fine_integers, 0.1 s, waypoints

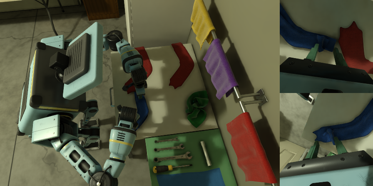R 434 -242 170, 0 -1 -100, 73 68 -1, 50. L 516 -36 170, 0 1 -100, -5 100 1, 50. Base. Camera 445 -549 1212, 6 44 -90, 99 -16 -1
43395,-24224,16981,12579,28779,-133,4988,51644,-3612,16997,-805,31379,88,4969,0,0,0

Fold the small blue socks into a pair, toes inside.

43395,-24209,16961,12558,28799,-133,4988,51622,-3353,17090,-920,31388,92,4969,0,0,0
